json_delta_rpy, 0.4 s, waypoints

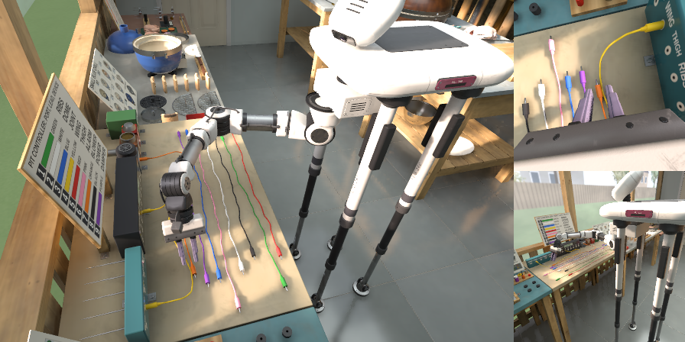R 757 302 59, -2 50 -87, 100 4 0, 23. Base. Camera 766 849 882, -25 -70 -67, -96 29 5

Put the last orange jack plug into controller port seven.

{"arm": {"position": {"x": -7.1, "y": 1.0, "z": -36.9}, "rotation": {"roll": -0.4, "pitch": -0.1, "yaw": 0.2}, "grip": 0.18}, "base": {"forward": 0.1, "left": 0.0, "turn_left": 0.0}}
